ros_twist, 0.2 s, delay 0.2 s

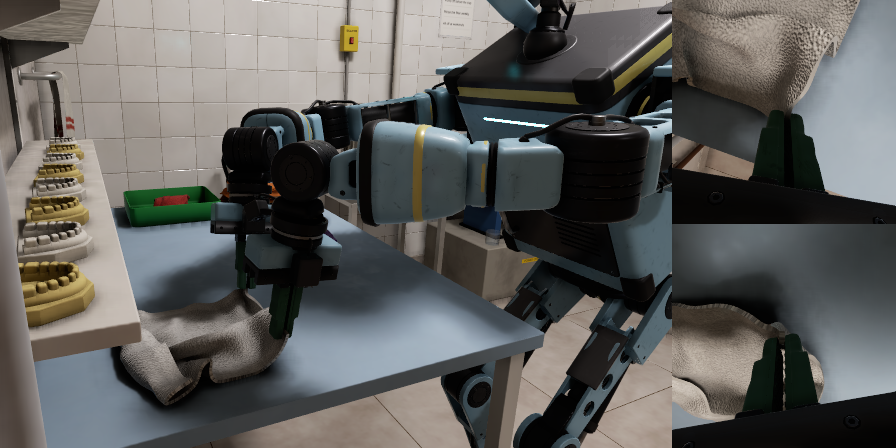R 660 -60 813, 14 25 -96, -99 10 -11, 4. L 667 107 814, 14 -6 -99, -99 -8 -13, 3. Base. Camera 885 659 1129, -45 -85 -28, -89 46 3

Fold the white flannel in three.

right_twist: {linear: {x: 0.002, y: -0.002, z: 0.000}, angular: {x: -0.04, y: -0.01, z: -0.01}}
right_gripper: {position: 0.007}
left_twist: {linear: {x: 0.000, y: 0.000, z: 0.000}, angular: {x: 0.00, y: 0.00, z: 0.00}}
left_gripper: {position: 0.000}
cmd_vel: {linear: {x: 0.000, y: 0.000}, angular: {z: 0.00}}
